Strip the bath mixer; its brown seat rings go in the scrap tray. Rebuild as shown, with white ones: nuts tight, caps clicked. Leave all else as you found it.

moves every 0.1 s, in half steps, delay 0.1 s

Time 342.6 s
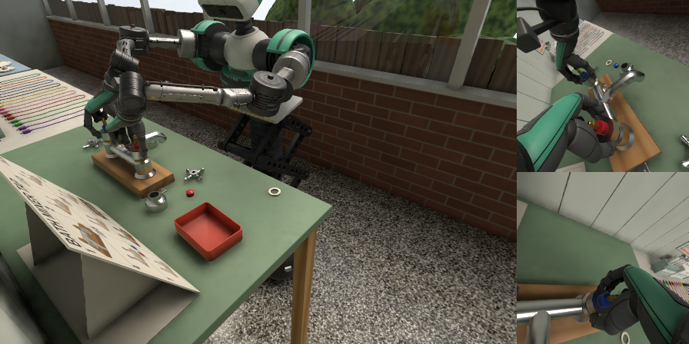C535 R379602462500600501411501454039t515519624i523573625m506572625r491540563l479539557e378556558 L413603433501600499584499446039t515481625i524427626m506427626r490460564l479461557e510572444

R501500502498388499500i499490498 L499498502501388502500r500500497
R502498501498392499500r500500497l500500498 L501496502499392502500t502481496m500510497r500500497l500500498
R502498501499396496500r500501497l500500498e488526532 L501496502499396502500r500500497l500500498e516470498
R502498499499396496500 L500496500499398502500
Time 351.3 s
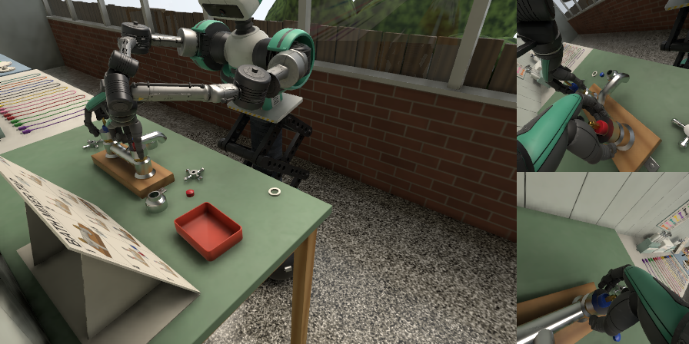C535 R379602462500600500400500499049t515515625i524579626m506579626r490540566l478539560e386552546 L412602433500600500552499414049t515485625i523422625m506421626r490460566l479461560e492568451

R500500500501496502500t500512500i500487500m500487500 L501498502500494500500t500488500i500512500m500513500
R500498500500490500500t500499500i500487500m500490500 L501498502500490500500t500501500i500506500m500510500
R501500502500474500500t500507499i499497499m500497498 L502500499500476500500t501492498i500502499m500502498r500500499l500500499
R502502501500448500500t500515497i499496498m500495497r500500497l501500498 L502500499500448500500t503484497i499504499m500504497r500500497l500500498e570510468
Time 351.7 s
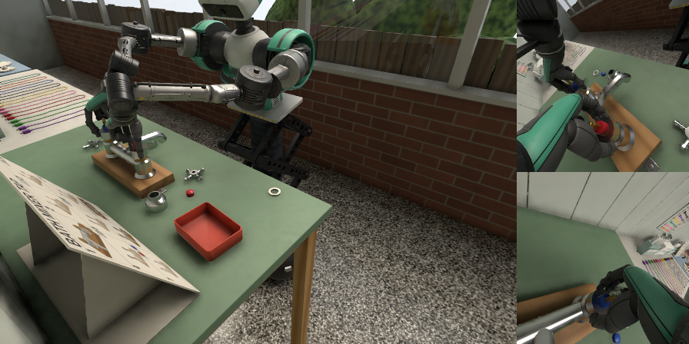C535 R379602462500600500400500494040t516515625i525570627m506570627r490540566l478539560e385551548 L412602434500600500556499417040t514484625i524429626m506430627r490460566l479461560e495569450

R504502501501420498500t500524495i498495497m500494496 L503500497500420500500t503477495i499505498m500505496l501500497
R502500501501398498500t500521496i499493498r500500497l501500497e458506580 L502498499501398502500t503480496i499507498m500507497r500500497
R501500502499388498500t500520496i499490498m500490497r500500497 L501496502499388502500t503481496i499510498m500511497r500500497l501499497
R502500501499388498500m500489497r500500497l501500498 L499496504499388502500i499511498r500500497
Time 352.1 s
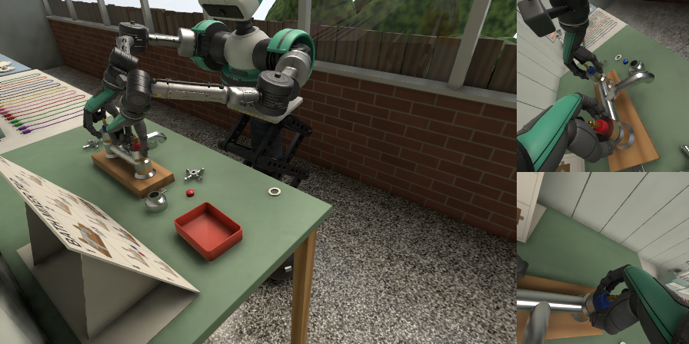C535 R379602461500600501420501439038t516519625i524572625m506572626r490540563l479539557e377553562 L413603433501600500593499462038t514480624i524427625m506427625r490460563l479461557e515569443

R502500501499390498500r500500497l500500498 L499496504501392502500r500500497l500500498
R502500501499392496500 L501496502501394502500i498510498r500500497l500500498e520466498
R502500501499394496500r500501497l500500498 L501496502499396502500
R501500502499396496500 L501496502498398501500t504481496r500499497l500499498
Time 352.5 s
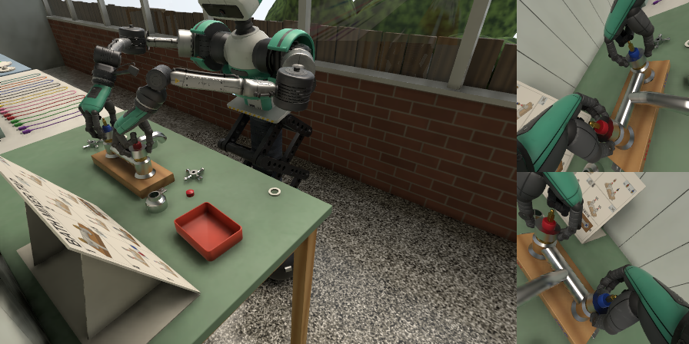C535 R379602461499600501484501401038t515519625i524572626m506572626r490540560l479539555e374560569 L413602433500600500593499536038t514481624i524428625m506428626r491460559l479460554e520564443

R501500502499396496500r500501498l500501498e505532467 L501496502500398500500
R501498502499394498500 L501496502500392500500e434472516
R501498502499388498500r499501498l500501498 L501496502498386501500r499499499l500499499
R500498500499392498500 L501496502498392499500
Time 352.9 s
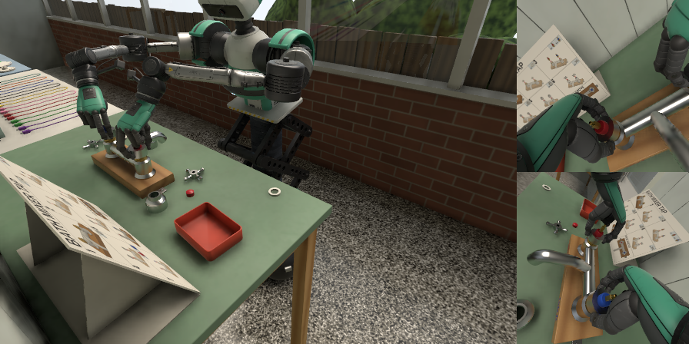C535 R379602461499600501554501416038t515519625i524572626m506572626r490541557l479540553e377565559 L413602433499600501545499589038t515481624i524427625m506428626r491459557l479460552e508559445

R500498500499402498500 L500496500498404499500
R501496502499432498500r500502499l500501499 L500496500499432498500r500498499
R501496502500468500500 L500496500499466498500
hold
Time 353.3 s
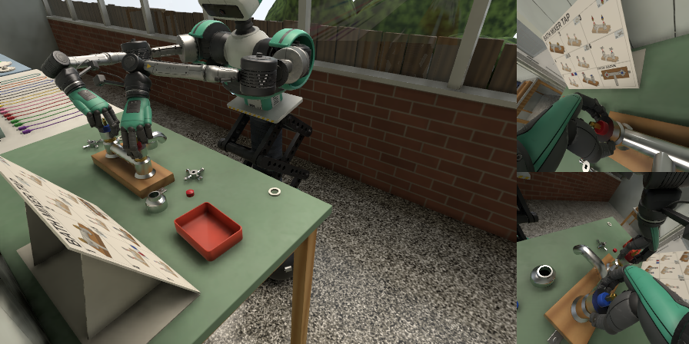C535 R379602462500600500592499460038t516519625i524572626m506572626r490543556l478541551e385565544 L413602433499600500489499599038t515481624i524428625m506429626r490458556l478459551e496560450

hold
Rt500514498i499493499m500492498 Lt502486498i499507499m500506498
R500498500500508500500t500504500i500498500m500498500 L500496500500508500500t501496500i500502500m500502500
R500498500500538500500t500499500i500501500m500501500e467502546 L500496500500538500500t500501500i500499500m500499500e533492485
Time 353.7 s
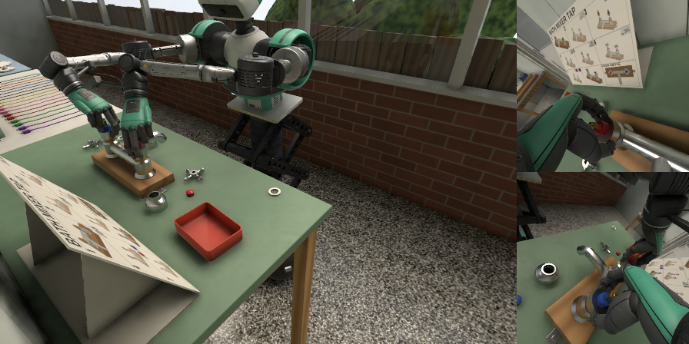C535 R379602462500600500592500461039t516518625i524572626m506572626r490543555l478542551e385565544 L413602433500600500488500599039t515482624i524428626m506429626r490457556l478459551e496559450

R498500501501572502500t500499500m500501500 L501498502500570500500t500501500i500499500m500498500
R499500502501598502500t500499500i500502500m500502500 L499498502500596500500t499501500i500498500m500498500
R501500502500610500500t500498500i500502500m500502500e458486601 L499498502500610500500t499502500i500498500m500498500e590512473
R502500501498612501500t500496499i499506499m500506499r500499502l500499501 L501500502500612500500t500504500i500495500m500494500r500501502l500501502
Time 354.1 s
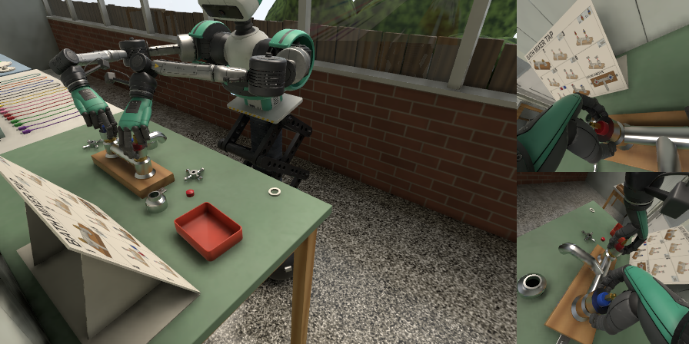C535 R379602461499600501560502420043t515517625i525575626m507575626r490543555l478542551e375565562 L413602433501600500539500592043t515484625i524426626m506426626r490457556l478459551e510560445

R502500501498608501500t500497499m500504499r500499504l500499504 L501498502501606502500t500503500i500496500r500503503l500501503
R502500501498604501500t500499499i499503499r500498507l500499503 L501502502502604501500t500500499m500497500r500503505
R500498500498602501500t500501500r500499504l501499505e503458510 L498500501502602501500t500499500r500501506l501501505e528522494
R499498498499604502500i500499500 L500500500502602501500m500500499r500500505
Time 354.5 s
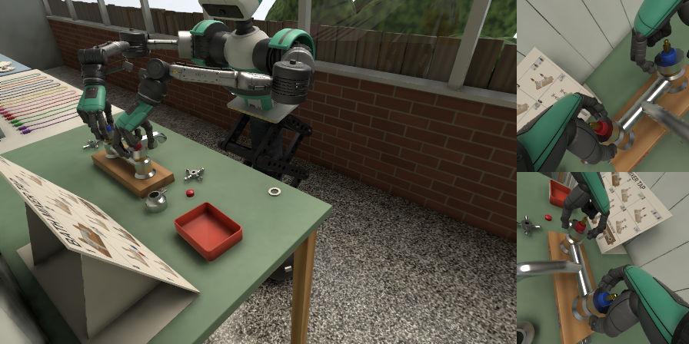C535 R379602462500600501489501401051t515514624i523580625m507579625r490541561l478541554e374558570 L413602434501600500592499540050t515486624i524421626m506421626r490460560l478460554e520564443

R499498498499606502500r500500502l500500503 L500500500501604502500m500500499r500500502l500501504
R500498500499608502500l500500502e526466443 L500500500502608501500r500500502l500500502
R500498500501612502500r500500502 L500502500502614499500r500500502
R498498501501614504500r500500502 L499500502502614499500
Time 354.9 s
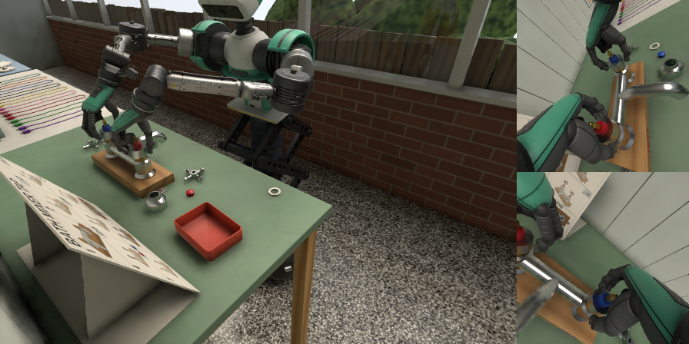C535 R379602462501600500425500434049t515515624i524579625m507579625r490541563l478540558e378551560 L413602434500600499595499468050t515486625i524421626m506421625r490460564l478461559e512569444

R500498500503604503500l501500501 L499500502502604499500l500500501
R500500500502584501500e544496427 L501500504502584499500
R502498501502548501500r500499501 L501500504502550499500
R502498501502518501500l500499501 L501498504
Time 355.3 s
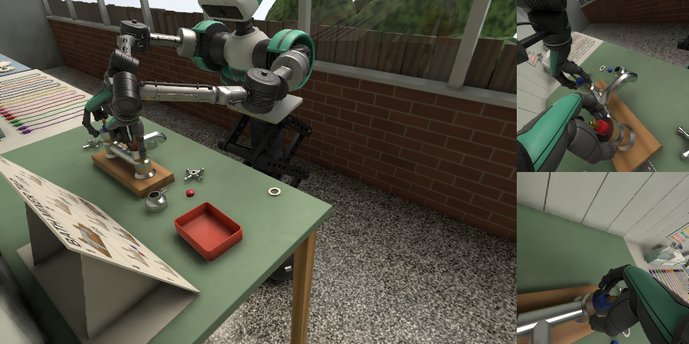C535 R379602461500600500400500495049t515515624i524579625m507579625r490541565l479540559e386550546 L413602434500600500555500416050t515486625i524421626m506421625r490460566l478461560e494568450

Rr500499501
R502500501500500500500
hold
R500498500
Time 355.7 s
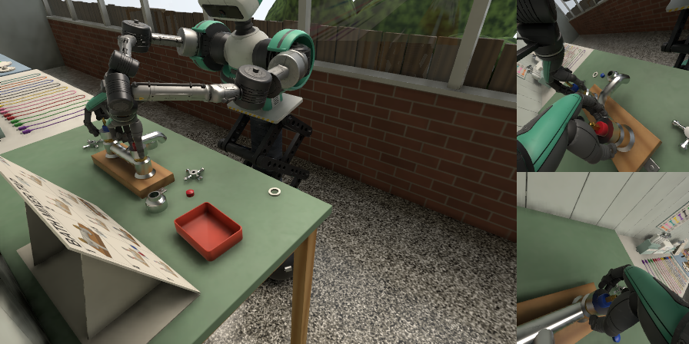C535 R379602462500600500400500498049t515515624i524579625m507579625r490540566l479539560e387550546 L413602434500600500552500415050t515486625i524421626m506421625r490460566l478461560e493568451

Rt500504500i500497500m500496500 Lt500496500i500505500m500504500
R500498500t500509500i500491500m500490500 L500500500498500501500t500490500i500510500m500509500
R500500500500496500500t500512500i500488500m500488500 L500500500498498501500t500488500i500513500m500512500
R500500500500492500500t500499500i500489500m500488500 L500500500500494500500t500501499i500513499m500512500
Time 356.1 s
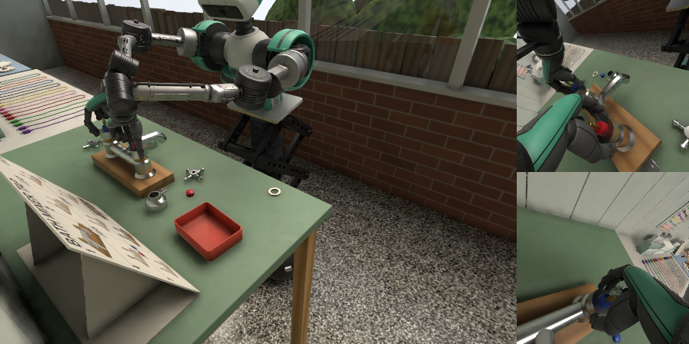C535 R379602461500600500400500497041t515518625i524574625m507574626r490540566l478539560e386550546 L413602434500600500552500415041t515483625i524427626m506427625r490460566l478461560e493568451

R499500502499478498500t500504499i499500500m500498499 L500500500500484500500t501496499i500503499m500500499
R500500500499444498500t500512498i499499499m499496498r500500498l500501498 L499500498500462500500t501487497i499504498m500501498r500500499l501500498e552506477
R504498499499412498500t499521496i499497499m499495497r500500497l501500497 L503496495498440501500t502478496i498504498m500502498r500500497
R502496501500392500500t499521496i500494498l501501497e456506587 L502494499500426500500t502478496i498508498m500506498l501500497
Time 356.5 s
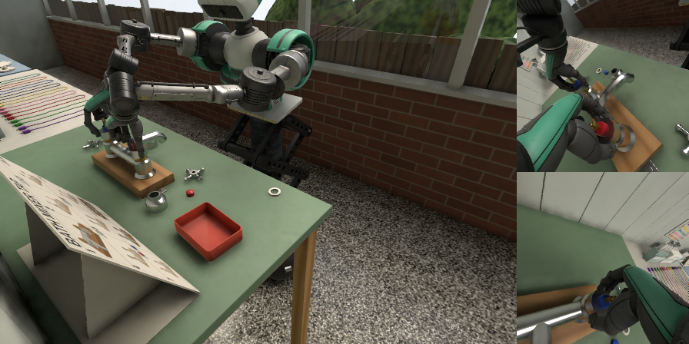C535 R379602461500600500404500471039t516517625i523572625m506572626r490540565l478539559e381550554 L412602434500600500567499426040t514483624i525428626m506428625r490460565l479461559e502569447

R501496504499384498500i500492498m500490497r500500497l501501497 L501494502501422502500t503481497i498511498m500508498r500500497
R499494502499384498500r500500497 L499494502501422502500t503483497i499512498r500500497l501500498
R501496502499386498500r500500497l500500498 L500496500501424502500r500500497l500500498e559484488
R500496500498390499500r500500497l500500498 L500494500501428502500r500500497l500500498
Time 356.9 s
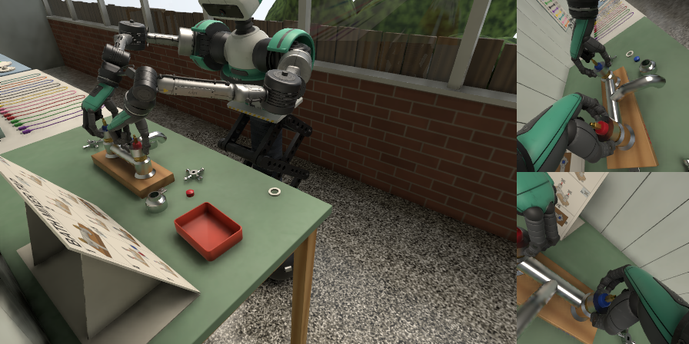C535 R379601462500600501453501412038t515519624i524572625m506573626r490540561l479540555e375555568 L412601434500600499596500471038t515481624i524428626m506428625r490460561l479461556e516568443

R500494500497402497500 L500494500501436502500
R500494500497440497500r500501497l500501498 L499494502500460500500t501482496r500499497l500499498
R500498500498476499500e499504498 L501498502500484500500
hold
